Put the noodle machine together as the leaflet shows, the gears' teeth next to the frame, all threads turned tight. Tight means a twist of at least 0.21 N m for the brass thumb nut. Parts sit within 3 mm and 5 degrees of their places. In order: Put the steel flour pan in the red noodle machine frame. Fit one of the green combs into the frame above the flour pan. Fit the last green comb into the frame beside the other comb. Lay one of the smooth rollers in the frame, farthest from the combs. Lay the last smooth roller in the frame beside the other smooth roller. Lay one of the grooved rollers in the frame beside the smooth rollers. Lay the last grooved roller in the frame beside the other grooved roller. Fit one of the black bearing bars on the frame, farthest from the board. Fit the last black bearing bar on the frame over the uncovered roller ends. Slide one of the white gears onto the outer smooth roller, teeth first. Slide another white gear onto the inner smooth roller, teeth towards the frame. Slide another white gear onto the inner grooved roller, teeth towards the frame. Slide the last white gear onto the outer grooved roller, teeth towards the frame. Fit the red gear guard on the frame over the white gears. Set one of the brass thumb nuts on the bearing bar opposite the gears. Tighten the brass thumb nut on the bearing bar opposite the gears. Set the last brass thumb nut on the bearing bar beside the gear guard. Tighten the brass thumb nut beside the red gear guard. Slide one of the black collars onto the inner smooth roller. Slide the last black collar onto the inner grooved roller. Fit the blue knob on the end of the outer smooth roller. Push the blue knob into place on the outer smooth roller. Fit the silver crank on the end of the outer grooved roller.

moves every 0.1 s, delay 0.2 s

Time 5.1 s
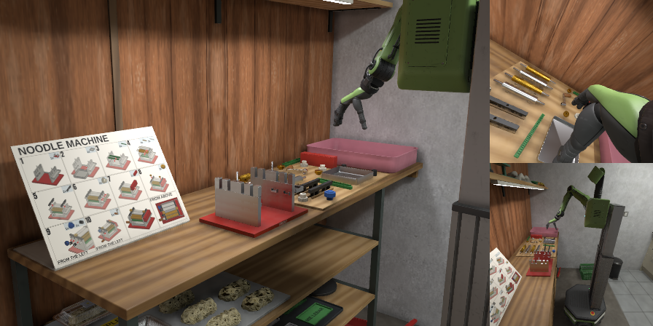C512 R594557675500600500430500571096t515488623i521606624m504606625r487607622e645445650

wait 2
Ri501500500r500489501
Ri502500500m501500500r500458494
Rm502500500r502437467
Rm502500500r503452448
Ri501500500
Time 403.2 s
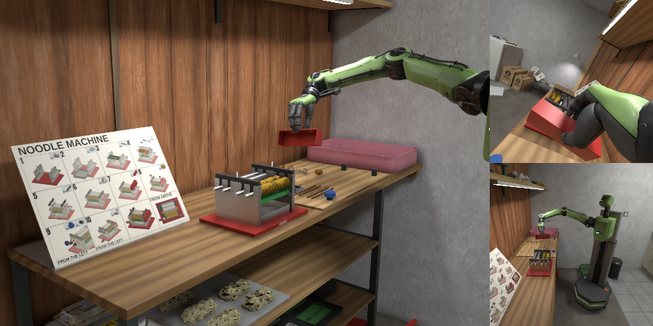C512 R544557643490592462439464430031t515524624i523570625m506569625r490543556e631504663

R501499501 B500500541
B500500532
R501500501 B500500522
R501500501 B500500512
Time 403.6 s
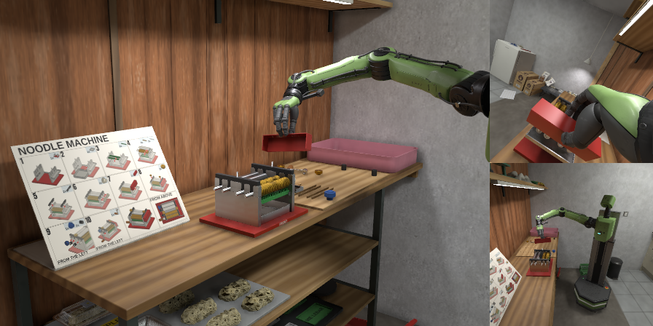C512 R532557622495592461449464422031t515524624i523570625m506569625r490543556e614504652

R501499502
hold
hold
hold
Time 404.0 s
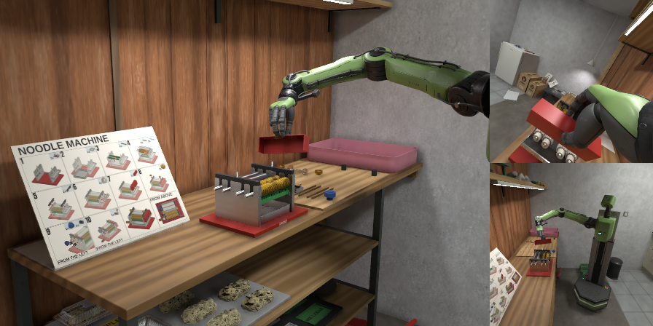C512 R530557617496592460452464420031t515524624i523570625m506569625r490543556e609504649

hold
Rt500510498m501496498
hold
hold
R499498501500501501500
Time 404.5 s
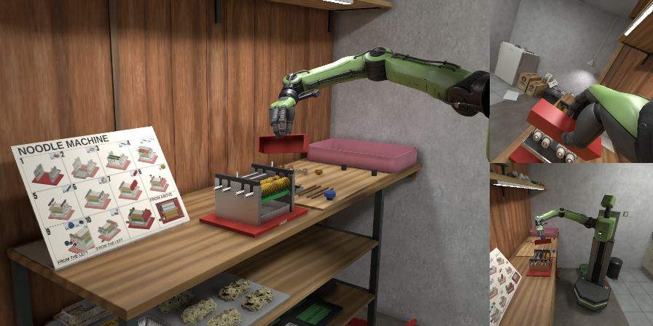C512 R530557617496592460451464421031t515524624i523570625m506569625r490543556e609504649

R499498502499501502500
R499498502
R500499501
hold
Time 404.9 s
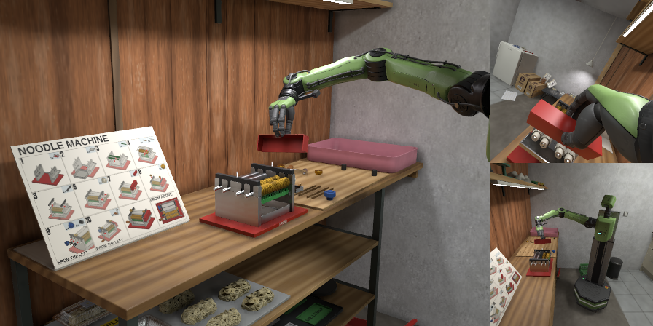C512 R530557618495591460451462421031t515524624i523570625m507570625r490543556e610505649

hold
B500500502
B500500506
B500500508
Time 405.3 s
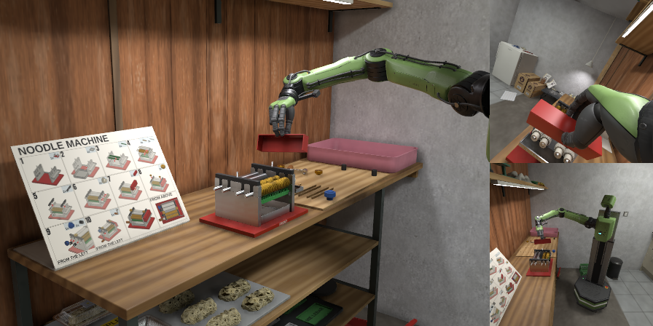C512 R529557618494591460451462421031t515524624i523570625m507570625r490543556e610505650

hold
hold
hold
hold
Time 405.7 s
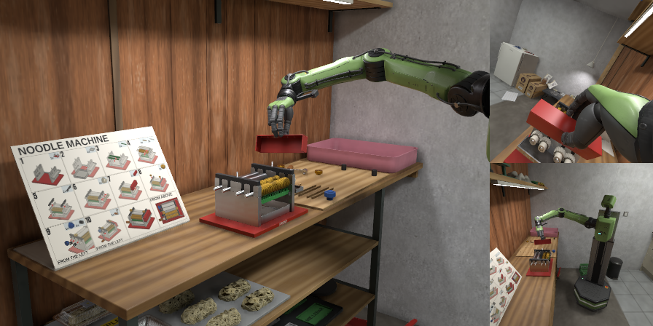C512 R528557616495591459453462421031t515524624i523570625m507570625r490543556e608505648

hold
hold
R499511498501502500500t502510498m499495499
R499523497502504500500
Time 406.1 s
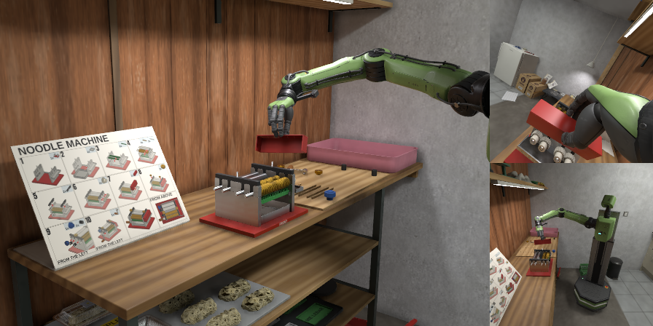C512 R528557616495591459453462421031t515524624i523570625m507570625r490543556e608505648

R498531497502505500500
R498531497502506500500
R499527497502506500500
R499520497502504501500
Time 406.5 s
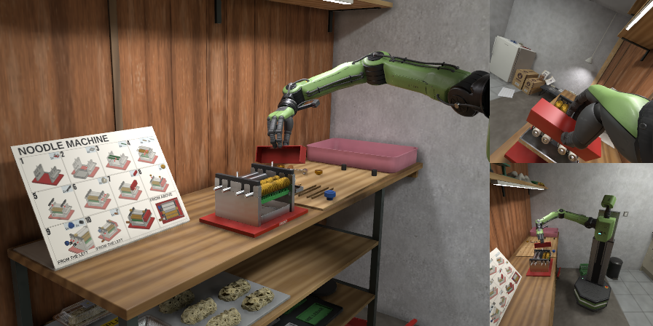C512 R528567615493592462448464423031t516524624i523570625m506569625r490543556e609507649

R499511498502502501500
R500503499501501500500
hold
hold
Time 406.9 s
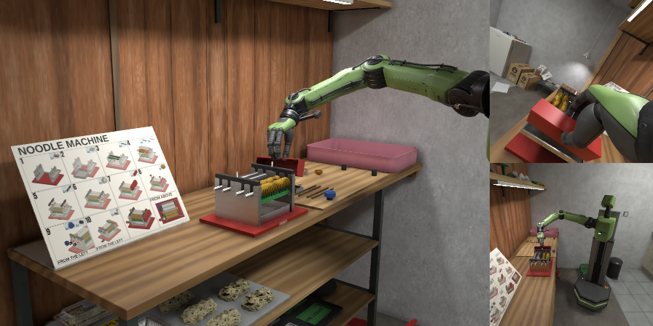C512 R527574614490593465444466424031t516524624i523570625m506569625r490543556e609510650

R500499499
R500499500
hold
hold
hold
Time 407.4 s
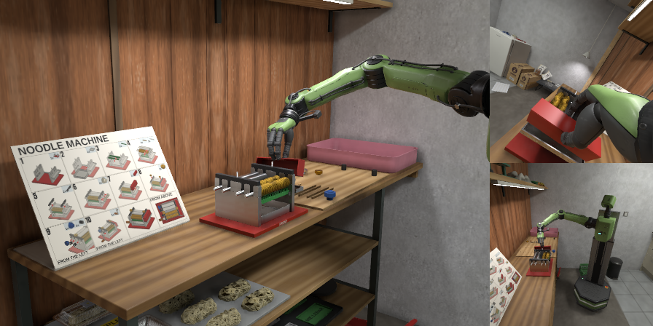C512 R527574614490593465444466424031t516524624i523570625m506569625r490543556e609510650

R500505498501500502500
R499510496503500504500
R499512496503500505500
R499509497502500504500
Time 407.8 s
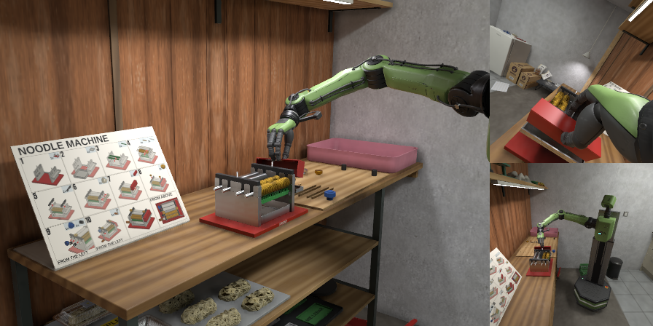C512 R527576614489593466445465424031t516524624i523570625m506569625r490543556e609511650

R500504498501500502500
Rt500510498
hold
hold
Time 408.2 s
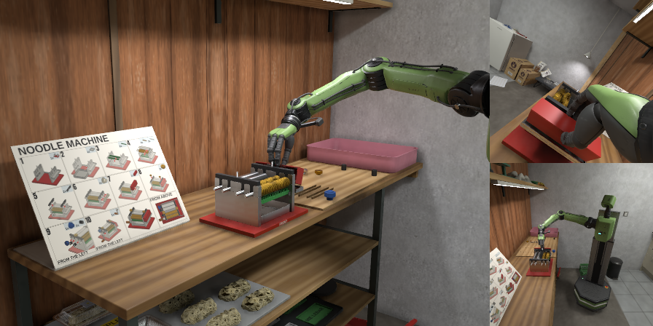C512 R527579613485594468446465423031t516524624i523570625m506569625r490543556e610512651

hold
R500500499501499500500
hold
R501501499
R501502499500500501500
R501503499
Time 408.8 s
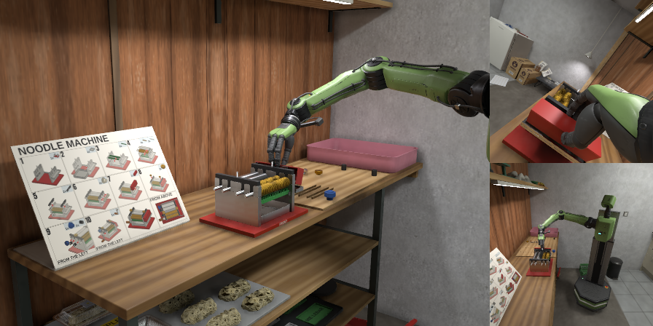C512 R527579613485594469447466422031t516524624i523570625m506569625r490543556e609511650

R501501499500500500500
R502501499500500499500
R501501499
R500502500500501500500
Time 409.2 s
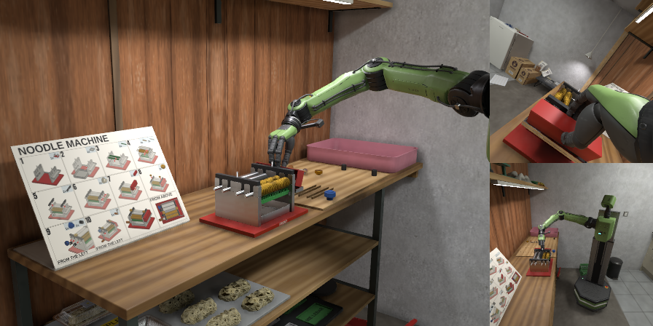C512 R527580612484594469447466422031t515524624i523570625m506569625r490543556e610512651

R500502500
hold
hold
hold
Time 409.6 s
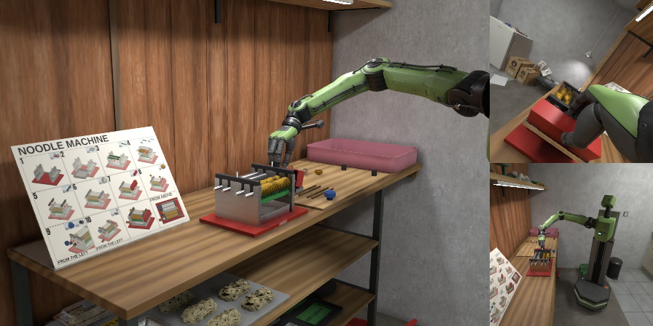C512 R527581612484594469446466423031t515524624i523570625m506569625r490543556e610513651

R500500500t500505499i500497499m500498499
Rt501500500i500499500m500499500
Rt500499500i500502500m500502500
Rt500498500i500503500m500503500
hold
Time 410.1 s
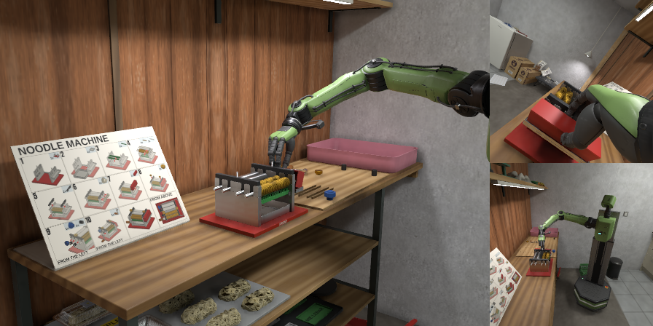C512 R527581612484594469446466423032t516522625i523570625m506569625r490543556e610513651

hold
Rm500502500
hold
hold
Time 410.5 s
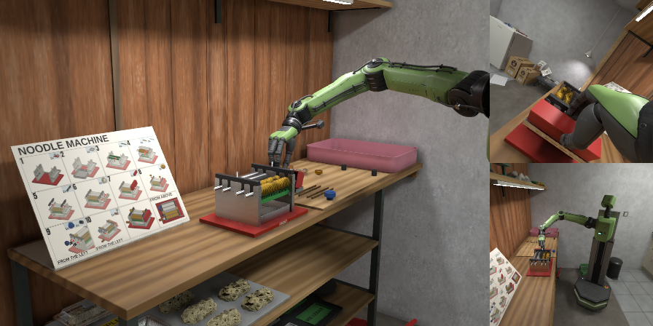C512 R527581612484594469446466423036t516521625i524573625m506571625r490543556e610513651

hold
R500498498t499504500i500496500m500498501r500497510
R499497497t500507499i500497500m500498500
R499497497t501522494i499490498m500491497r500499505
R499497497t503532489i498486496m500487495r500501498
R499498497500500501500t502524492i499489497r500500497
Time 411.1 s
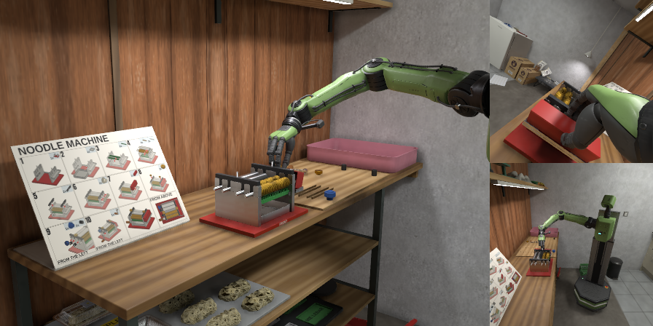C512 R527581612484594469446466423032t515523624i524570625m506569625r490540564e610512651

Rt499486504i501507502m501505502r500500503
hold
R500501501m500509503
Rm500506502
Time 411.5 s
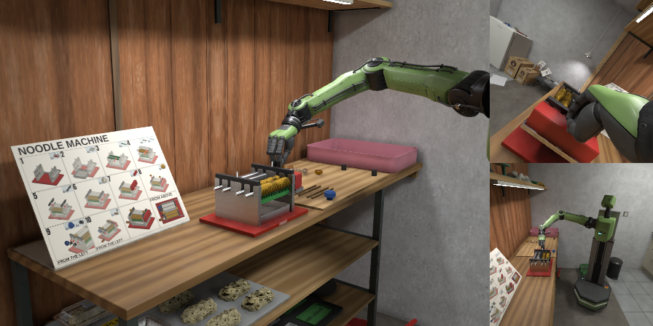C512 R527580611484594469446465423001t517544619i523561623m506560622r490540563e610512651

Rm500505501
Rm500505501
R501493501499498499500
R502484503497496498500m500505502
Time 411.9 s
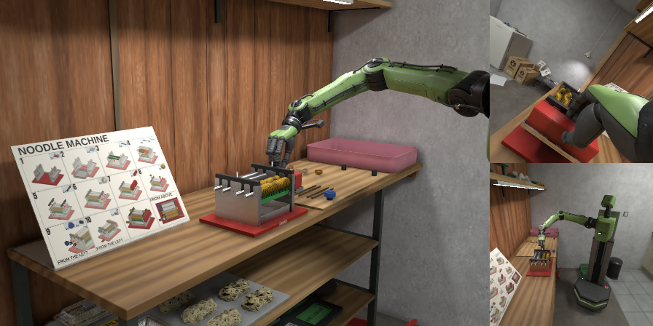C512 R527580612483594469446465423027t515525624i523569625m506567625r490540566e610512651

R502475503497495497500
R502472503497495497500m500499500
R502473502497495497500m500497499
R501477501498497498500
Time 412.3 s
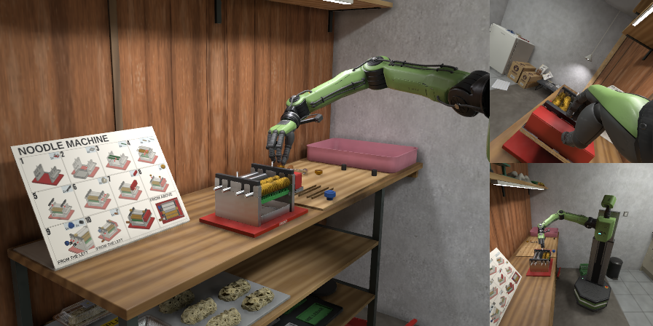C512 R527574612487593466449464422031t515525624i523569625m506572626r490540566e609510650

R500485500499498499500
R501494500
hold
R500500500
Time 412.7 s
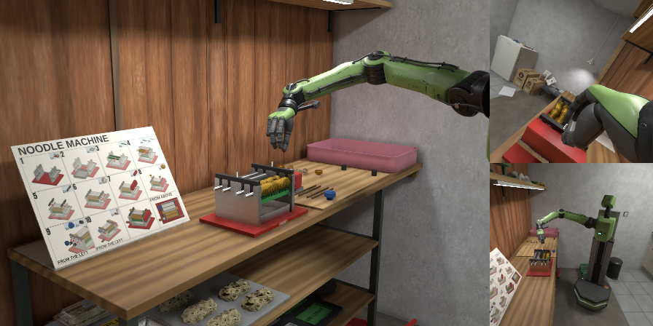C512 R528565613491592462452463421029t515525624i523569625m506569625r490540566e608507649

hold
Rt500498501i500503501m500498499
Rt500489502i499513503m499488491
Rt500476501i496526501m499478475
Rt500469498i494530497m500480461
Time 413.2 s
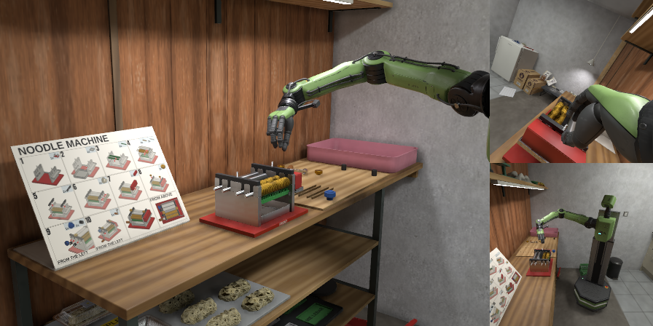C512 R528565613492592462452463420030t515524625i523570626m506568625r490540566e608507649

Rt500475497i494522496m501489463
Ri495511497m501499479
Rm501499491
Ri499500500m500499496
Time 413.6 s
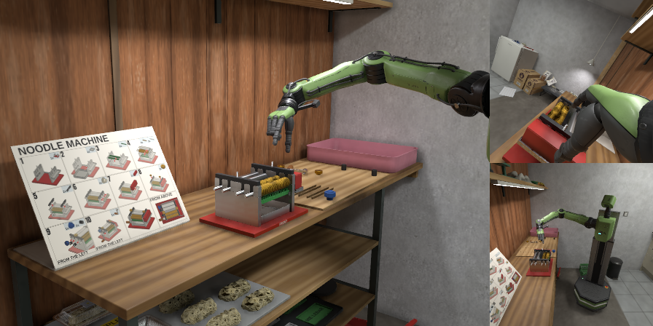C512 R528565613492592462452463420065t515493624i518602625m505544584r490540566e608507649

R500500500t500504501i500498501
R499504510501503498500t500514501i500490502m500500499
R497510523503506497500t500515501i500489502
R496517538505509496500t500512500i500487501
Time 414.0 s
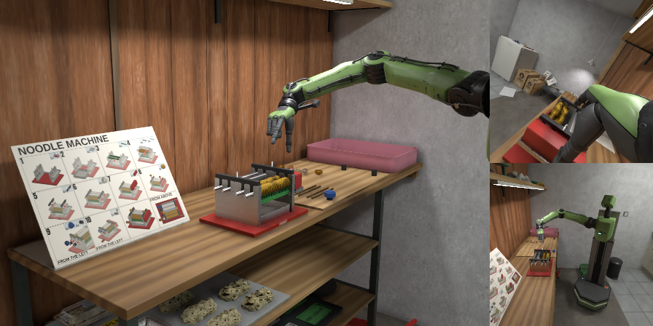C512 R528565613492592462452463420070t515489623i515605624m506543574r490540566e608507649

R496520550506511495500t500511500i500489500
R499522562508514493500t500513500i500490500
R503522571510516492500t500513500i500490500
R508519572511516493500t500504500i500490500
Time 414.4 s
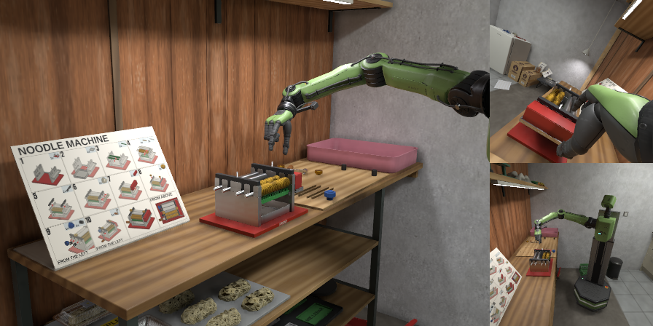C512 R526571628493595468441471425044t515507625i515589626m506543574r490540566e608509649

R511514567511514494500t500502500i500495500
R512508559511513494500t500502500i500495500
R512504550510511495500
R511501539508508496500t500505499i500491499m500500499r500500499
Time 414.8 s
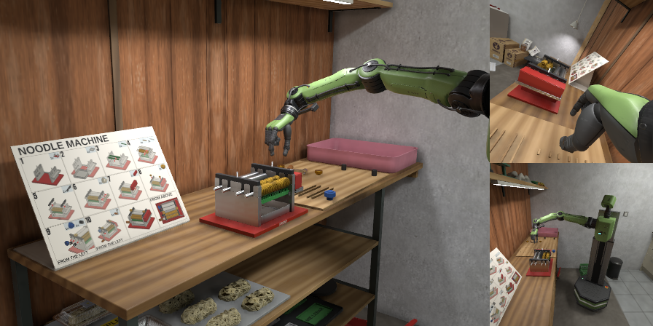C512 R530579658497599483423487437029t515517625i515577626m506543574r490540566e607514649

R510500530506506497500t500501500i500499500m500501500r500499500
R506500518504504498500m500500501
R502500507i500503500m500500501
Rr500501500
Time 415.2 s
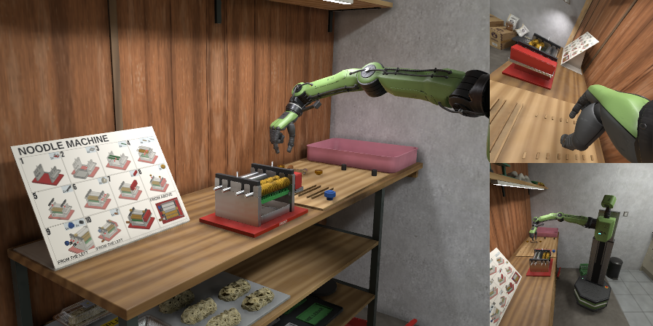C512 R535580676502600494415498447022t515521624i515571625m506544574r490540566e606517649

hold
R500500500
B500500493
B500500478
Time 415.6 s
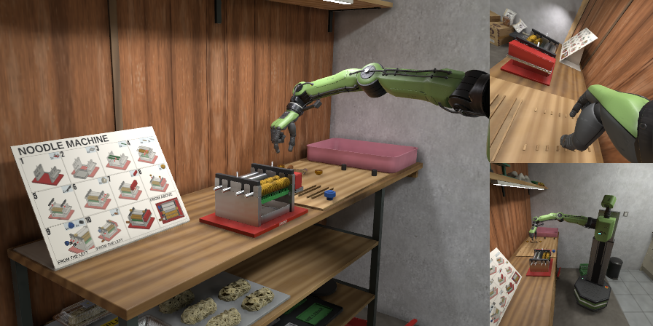C512 R535580678502600496414500448025t515519625i515574625m506544575r490540566e606517649

R501500501 B500500459
R502500502 B500500445
R503500502 B500500438
B500500440
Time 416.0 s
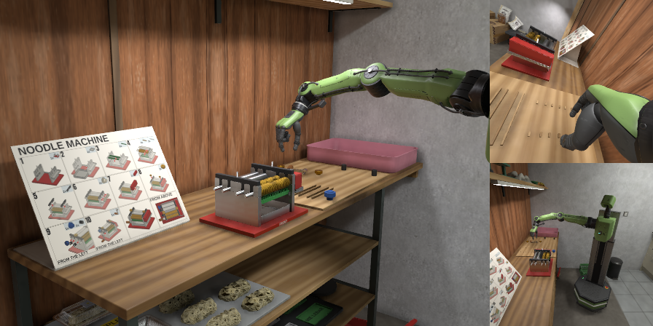C512 R543580686502600496412500453025t515519625i515574625m506544575r490541566e612517653

R500499500 B500500448
R499499499 B500500464
R498499499 B500500484
R497500498
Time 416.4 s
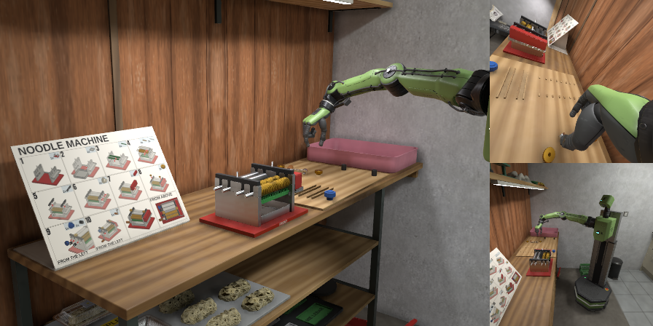C512 R567580708501600496405500468025t515519625i515574625m506544575r490541566e632517665

hold
R499500499
hold
hold
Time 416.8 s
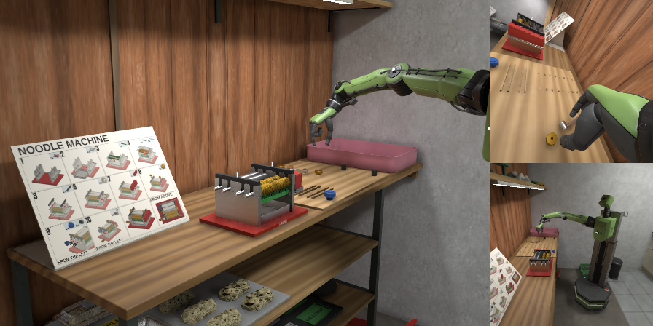C512 R574580713501600496404500472025t515519625i515574625m506544575r490541566e635517667

hold
hold
hold
R500514500501503500500
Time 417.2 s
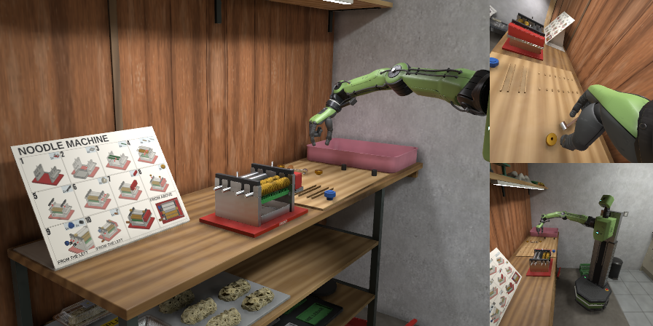C512 R574580712501600496404500472025t515519625i515574625m506544575r490541566e635517667

R499529500502506500500
R499540500502509501500
R498541500503511501500
R499534500502512501500
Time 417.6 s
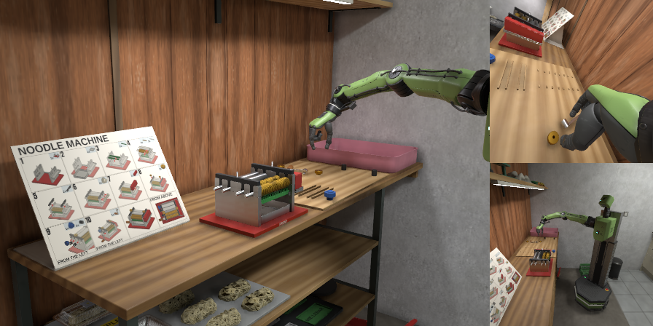C512 R574584712501600496403500475025t515519625i515574625m506544575r490541566e636518667

R499524500502511500500
R499519500501510500500
R500516500500509500500
R500514500500509500500
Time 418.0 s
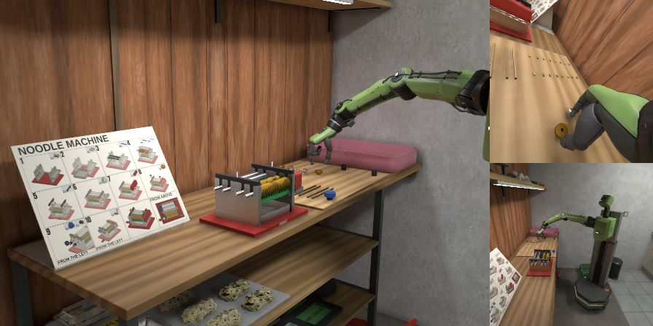C512 R573600713500600500400500492025t515519625i515574625m506544575r490541566e639521668

R500512500500508500500
R500509500500507500500
R500507500500506500500
hold
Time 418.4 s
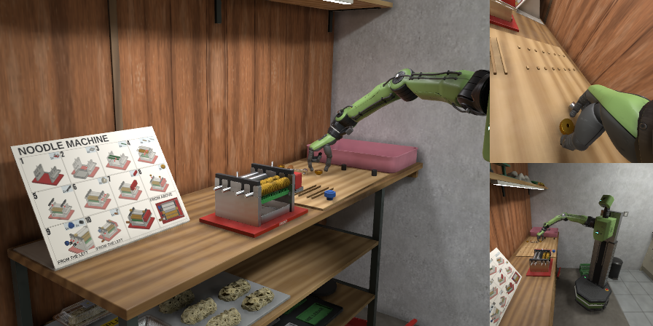C512 R573607713500600500400500505025t515519625i515574625m506544575r490541566e640522669

hold
hold
Rt500506500i500495500
hold
Rt500505500i500495500
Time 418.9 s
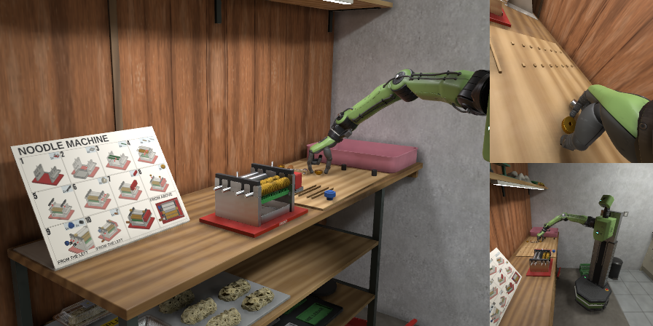C512 R573609713500600500401500511025t515519625i515574625m506544575r490541566e640522669

Rt500505500i500495500
Rt500505500i500495500
Rt500500499i500497500
Rt500505498i500494498m500500499r500500499
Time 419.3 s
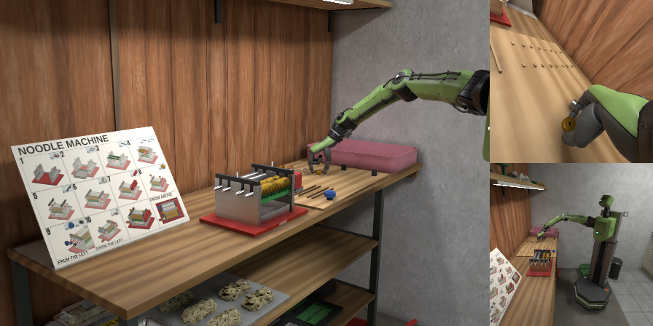C512 R573609713500600500401500511015t515526625i515568626m506544575r490541566e640522669

Rt501511497i501489497m500500497r500500497
Rt501516496i502486496
R500500499m500500497r500500497
Rm500500497r500500497
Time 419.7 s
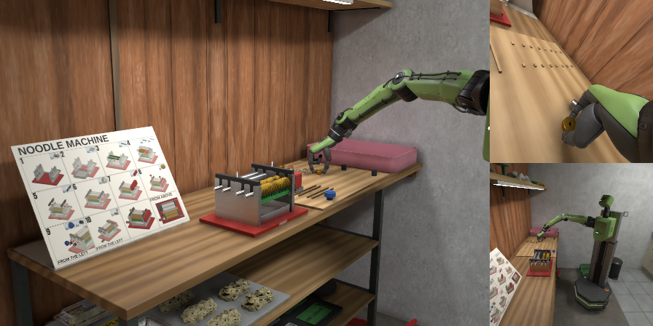C512 R573609713500600500401500510013t515527624i515566625m506544573r490541564e640522669

Rm500500497r500500497
Rm500500497r500500497
hold
Rm500500497r500501497
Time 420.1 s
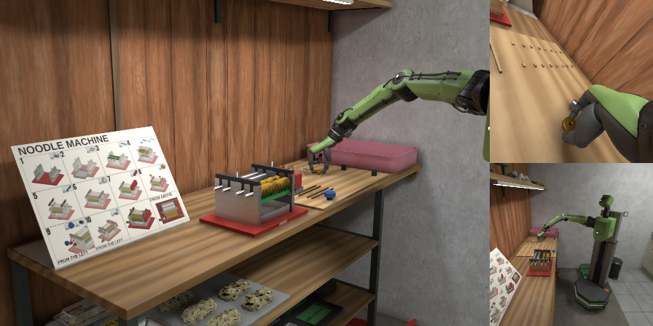C512 R573609713500600500401500510013t515527624i516566625m506544569r490541561e640522669

R499494500500496500500
R499484500500489500500m500500497r500501498
R499471500500482500500
R500457500500477500500m500501498r500501499
R499449500500477503500
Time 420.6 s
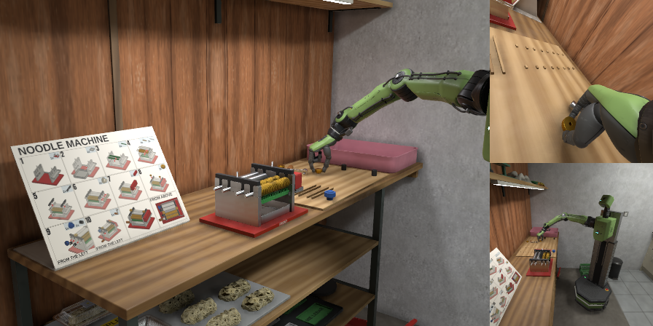C512 R573606713500600500400500504013t515527624i516566625m507544565r490542557e640522669

R496449501501481508500
R487467501502490517500
R474496498502501528500
R464517494502510535500
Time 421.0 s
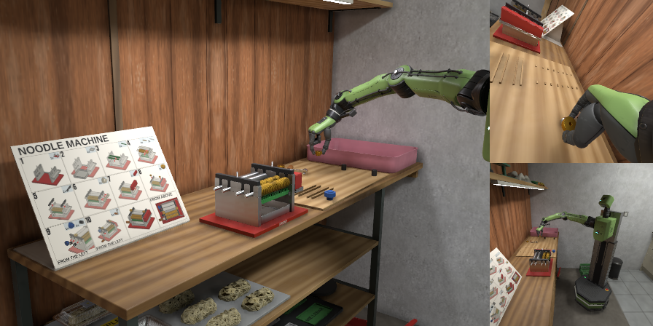C512 R572587713495600500404495473013t515527624i515566625m507545563r490543556e638519668

R453519486501515534500
R446513479501517530500
R441506473500519526500
R438501467498520522500
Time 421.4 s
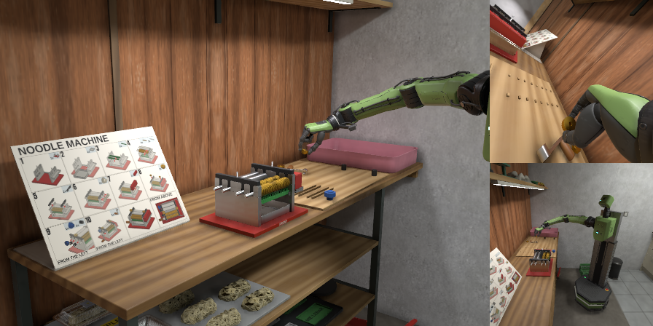C512 R559587712458591505411460478013t515527624i515566625m507545563r490543556e650532671

R436496462497521518500
R434492454494521512500t503514496m500500499
R431488444491520506500
R434485435490516500500
